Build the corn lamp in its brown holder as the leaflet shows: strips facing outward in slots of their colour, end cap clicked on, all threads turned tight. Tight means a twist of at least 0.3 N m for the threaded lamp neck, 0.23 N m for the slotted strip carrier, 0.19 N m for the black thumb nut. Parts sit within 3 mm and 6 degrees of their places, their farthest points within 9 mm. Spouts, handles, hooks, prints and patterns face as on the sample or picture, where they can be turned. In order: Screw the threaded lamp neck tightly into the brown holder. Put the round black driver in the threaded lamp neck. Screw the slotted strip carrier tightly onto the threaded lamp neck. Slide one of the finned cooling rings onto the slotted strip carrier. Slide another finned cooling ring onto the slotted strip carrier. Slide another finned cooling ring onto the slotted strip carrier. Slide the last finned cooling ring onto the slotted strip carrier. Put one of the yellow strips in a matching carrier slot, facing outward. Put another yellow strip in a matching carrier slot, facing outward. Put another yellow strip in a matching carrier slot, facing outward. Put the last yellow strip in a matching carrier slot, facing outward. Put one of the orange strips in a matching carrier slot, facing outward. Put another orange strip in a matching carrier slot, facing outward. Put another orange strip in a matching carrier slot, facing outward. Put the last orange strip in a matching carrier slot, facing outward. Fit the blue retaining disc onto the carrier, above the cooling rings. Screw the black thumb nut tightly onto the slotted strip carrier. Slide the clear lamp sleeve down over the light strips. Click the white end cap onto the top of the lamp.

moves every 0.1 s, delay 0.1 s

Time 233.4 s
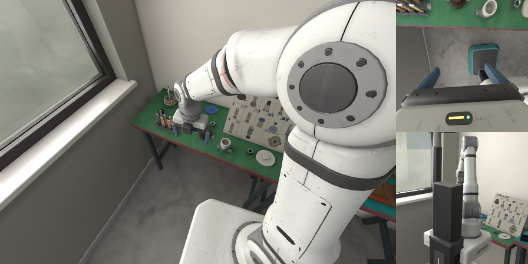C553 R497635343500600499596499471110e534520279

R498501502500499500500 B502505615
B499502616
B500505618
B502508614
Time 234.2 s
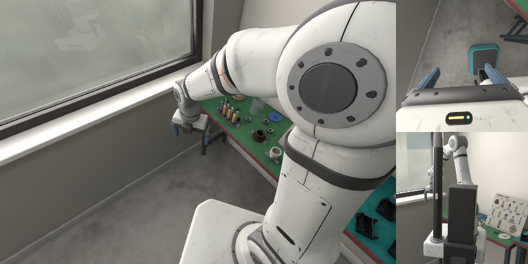C553 R496633344500600501596500472110e532520282

B499503596
B502507595
B503508589
B500503578
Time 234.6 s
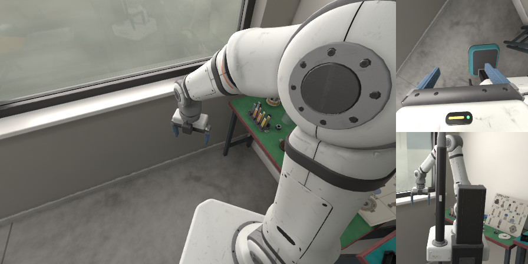C553 R496634344500600501596500472110e533520281

R506495493 B502505577
B504508567
B501504554
B499503550
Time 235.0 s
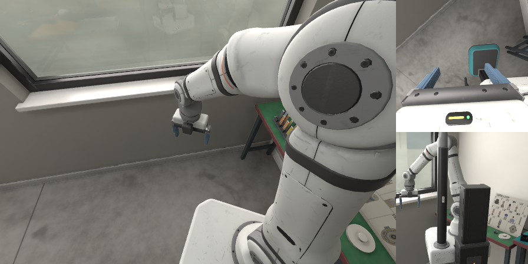C554 R497635343501600500596499472110e535519278

B500505543
B499505536
R501500501500501500500 B498504528
B498505519
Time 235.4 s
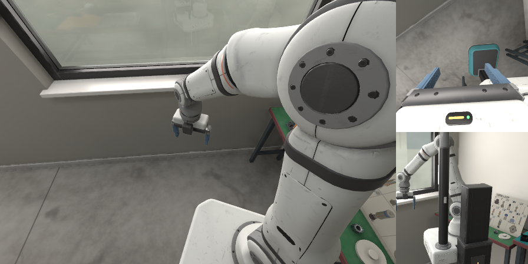C554 R497635343501600500596499472110e534519278

B500505512
R500501501 B506505507
B516505504
B525505498
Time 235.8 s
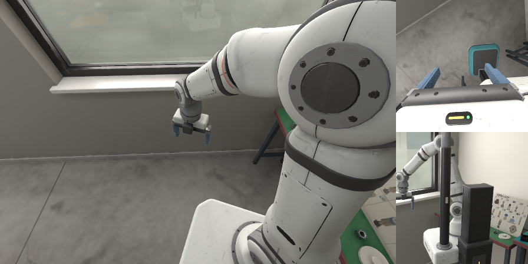C553 R497634343500600500596500471110e534520280

B533503490
B539502486
B545502486
B549501486
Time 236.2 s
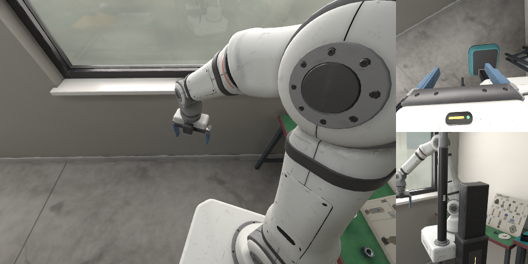C553 R497634343500600500596500471110e534519279

B551501487
B552500487
B552500487
B549499487
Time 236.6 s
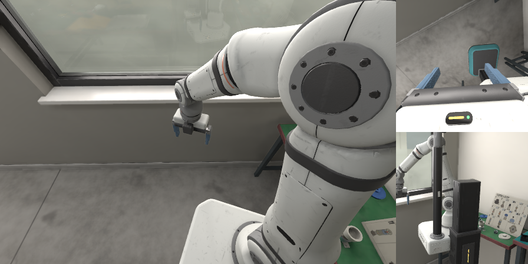C553 R497634343500600500596500471110e534519279

B545499488
B539499488
B532499488
B524498488
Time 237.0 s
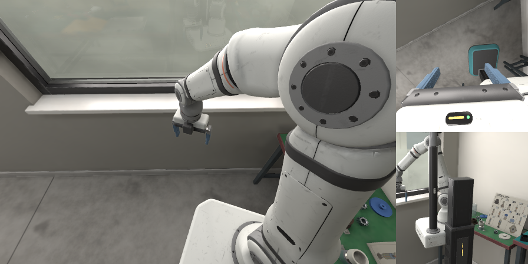C553 R497634343500600500596500471110e534519279

B515498488
B506498489
B501498487
B499497481
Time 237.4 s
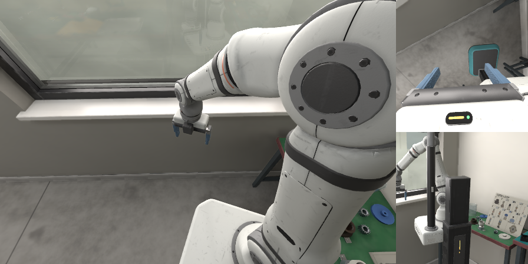C553 R497635343500600500596500471110e534520278

R501500500 B499497473
B499497463
B500497452
B500497441
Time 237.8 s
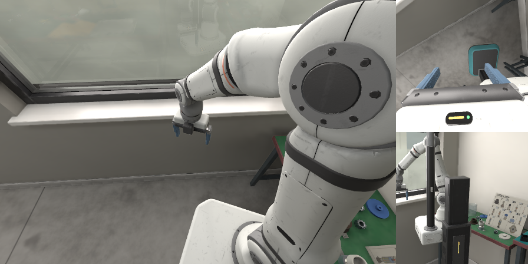C553 R497634343500600500596500471110e534519279

R501500501 B500497430
B499497420
B499497411
B499496402
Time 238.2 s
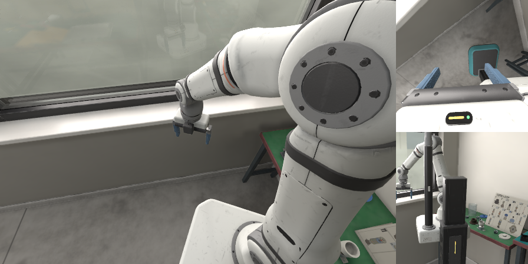C553 R497634344500600500596500471110e534520279

R501500500 B499496394
B499496387
R500500500500501500500 B500495380
B499495375
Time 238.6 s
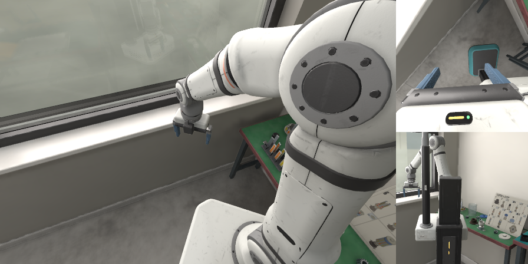C553 R498634344500600500596500471110e534519279

R502500501 B497497373
B498494371
B501490377
B498494381
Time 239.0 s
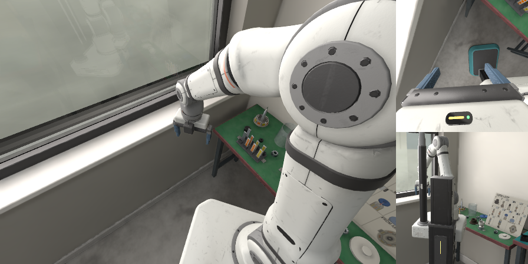C553 R499634344501600500595499470110e536519280

B496495381
B499488394
B497490398
B494491396
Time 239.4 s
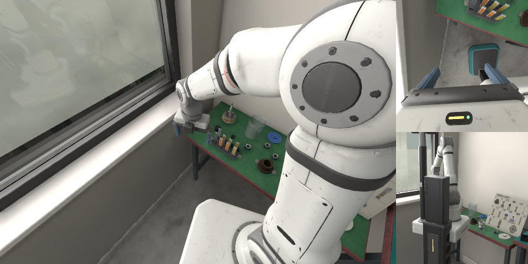C553 R498634343500600500595500470110e533520279

B497486405
B497485411
B494488415
R493500497 B495484423
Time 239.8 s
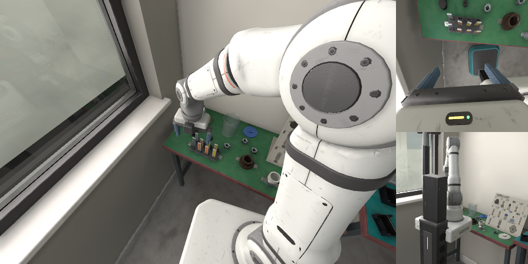C554 R497635343500600500595500470110e532520278

R502500500 B497481433
B496483439
B497482446
R499500500500499500500 B498481459
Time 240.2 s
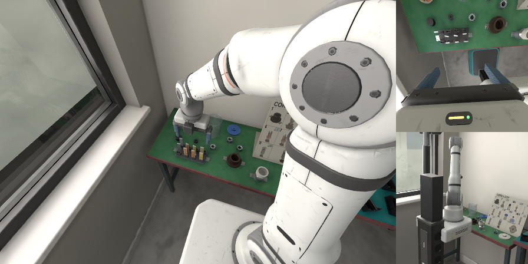C553 R498634343500600500595500470110e534519279

B498481467
hold
R499500499
hold
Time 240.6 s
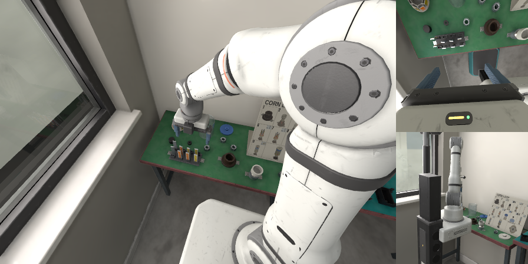C553 R498634344500600500596500471110e534519279

R499500499
hold
hold
hold
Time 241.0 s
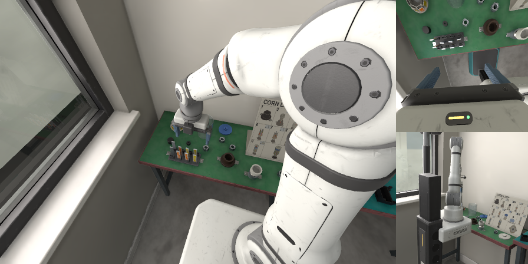C553 R497635343500600500596500471110e534519279

hold
hold
R512503498500498500460 B500500500
R524506497500494500460
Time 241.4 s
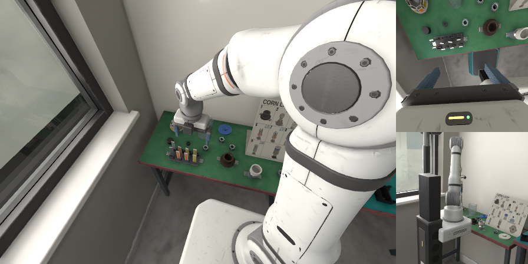C553 R497634343500600500596500471110e534519279

R539510495501483500460
R547512495502471500467
R552515495503462499500
R552515494503459499500
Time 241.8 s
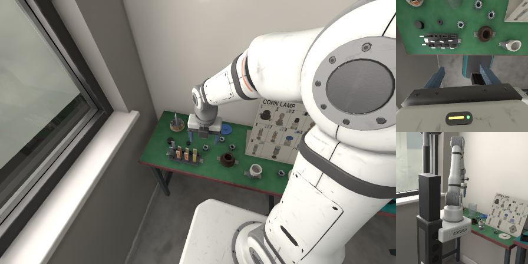C553 R511638342500600501600500493081e539518277

R552516494503457500500
R552516494502457500500
R552517494502457500500
R550519494502457501500
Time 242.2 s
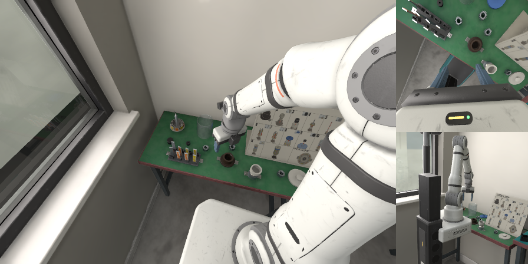C553 R532645339497600504587501550066e545518275

R550521494502457501500
R549523494502457501500
R547527494501457501500
R544531494501458501500
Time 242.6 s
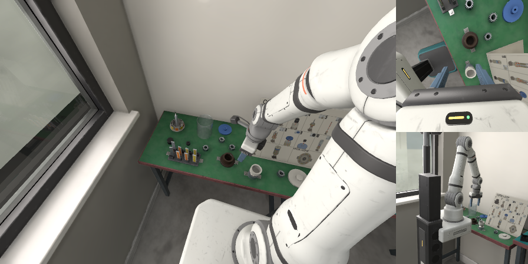C553 R552653337492600504543500590066e551519281

R539535495500463501500
R531537495500471501500
R518534497500483501500
R508526499500492500500
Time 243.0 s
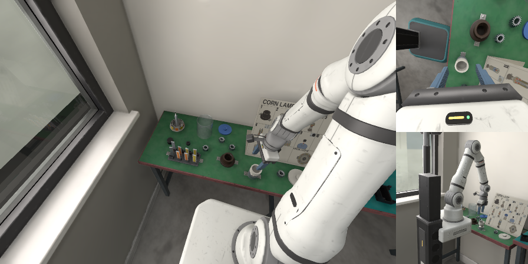C553 R568667334488599499494500600066e562525296

R502514499
hold
R500500500
hold
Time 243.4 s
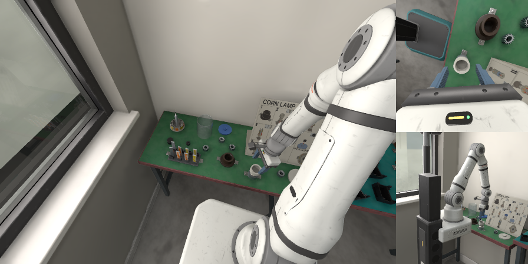C553 R570674334488599498486500599066e565529302

hold
hold
R502509499
R503519499
R504525499
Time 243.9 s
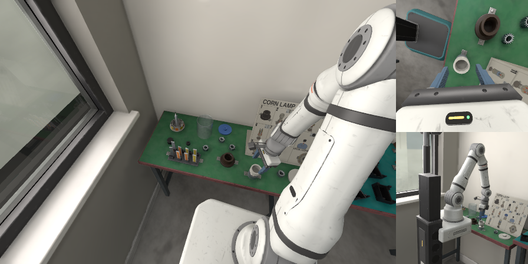C553 R570675334489599498486500599066e566530304

R503525499
R502523499
R501520500
R501512500
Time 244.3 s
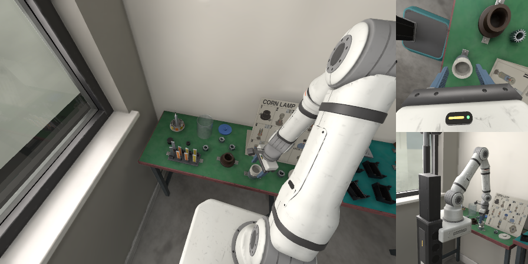C553 R571685334488599498487500599066e570537313

hold
hold
R500500500500500500460
R500500500500500500460
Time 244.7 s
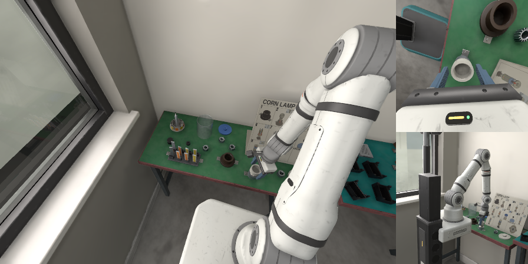C553 R571688334488599498487500599066e571539315

R500500500500500500460
R500499500500500500460
R500500500500500500460
R500500500500500500490
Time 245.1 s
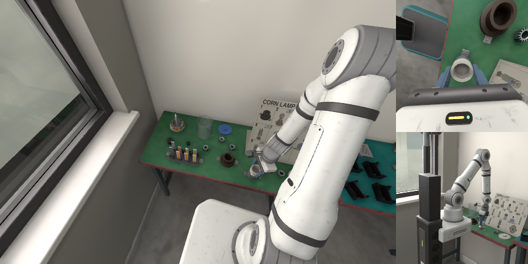C553 R571688334488599498487500599050e571539315

R500500500500500500490
R500500500500500500490
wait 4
R500486500
R499473500
R498464500
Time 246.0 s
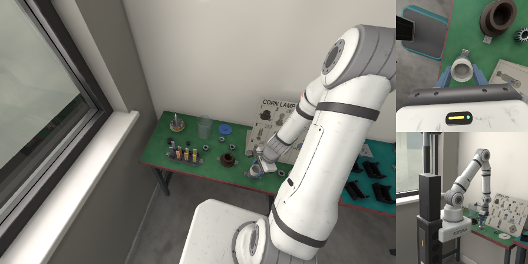C553 R571687333488599498487500599049e570538314

R496465502500497500500
R487473509500487500500
R477482515500475500500
R468491521499463500500
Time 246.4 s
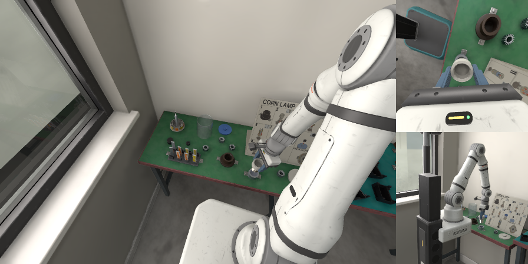C553 R569673335489599498480500598049e564529303

R465496524499457500500
R464499524500454500500
R464501524500455501500
R466505523500456501500
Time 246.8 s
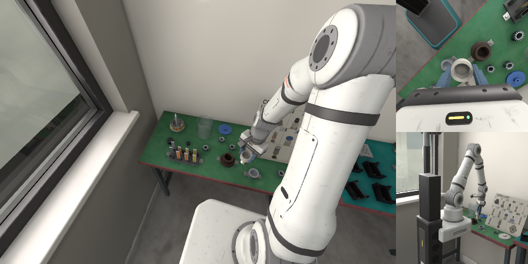C553 R556671344493599491430501571049e555530306

R469509522500460501500
R477513516500473500500
R485515509500486500500
R493511504
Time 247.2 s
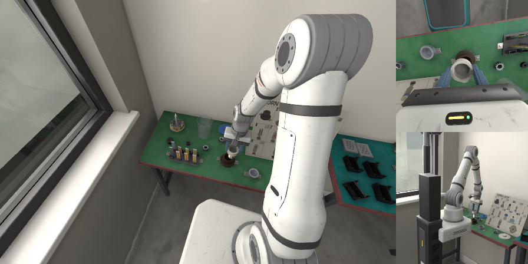C553 R544674352498599488403501525049e546535314

hold
hold
R501499500500500500500
hold
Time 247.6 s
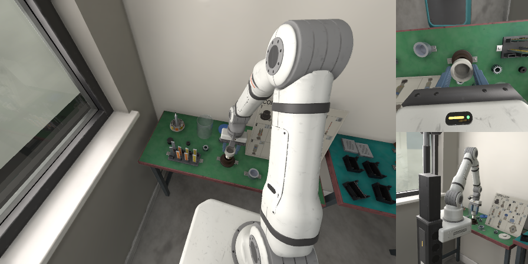C553 R542677354498599488402501521049e545537316

R501501500
R501504499
R501508499
R500511500
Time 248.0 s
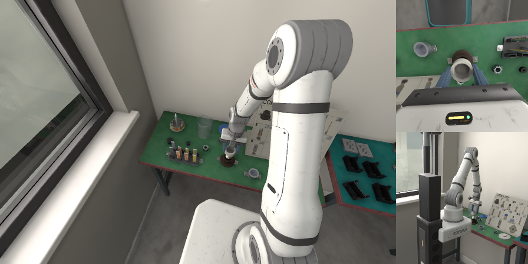C553 R542677354498599488402501521049e545537317

R500511500
R500509500
R500505500
hold
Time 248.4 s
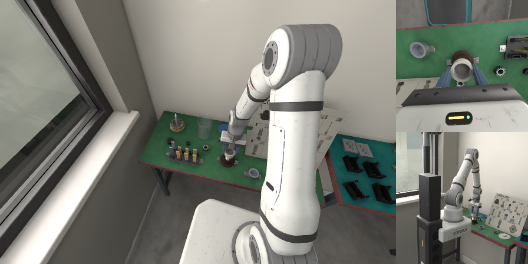C553 R542682353498599488402501521049e545540320

hold
R500501499501523500500
R500503499501545500500
R500503499501558500500
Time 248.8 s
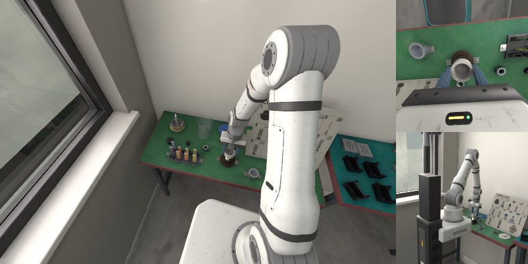C553 R542682354497599488405501530049e545540320

R500503500501559500500
R500503500501559500500
R500503500501559500500
R500503500501559500500
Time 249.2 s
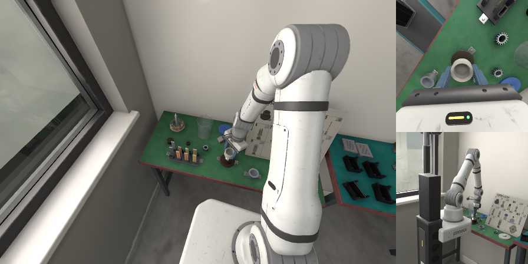C553 R542683354490599494456501590049e548539320

R500503500502560500500
R501503500502560500500
R501503500502558500500
R501503500502553500500
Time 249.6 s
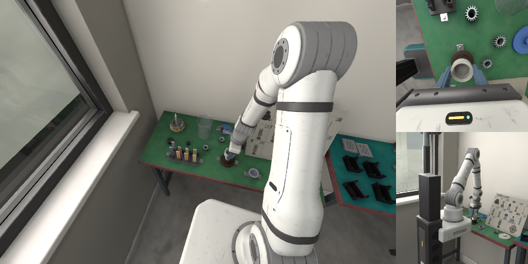C553 R542683354489599504537501593049e548538318

R501503500502548499500
R501503500501543499500
R501503500501537499500
R501503500502533499500
